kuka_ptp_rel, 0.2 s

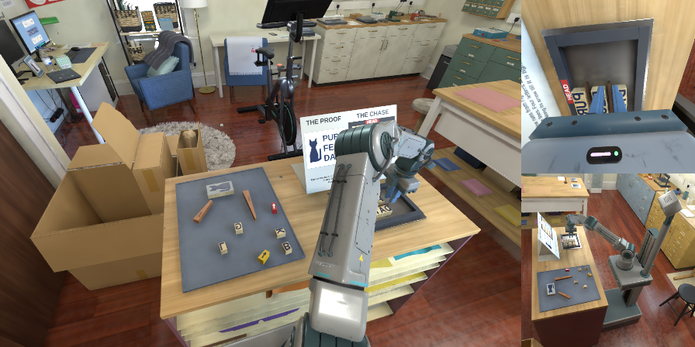R joints 31 60 -40 70 39 63 16, 453 -503 58, 0 1 -100, -100 1 0, 14. Torso joints 561. Base. Camera 3 125 720, 72 -21 -67, -29 -96 0

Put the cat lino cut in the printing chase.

PTP_REL {A1 -4.46, A2 -3.54, A3 -1.06, A4 5.19, A5 -0.39, A6 -0.90, A7 1.18}
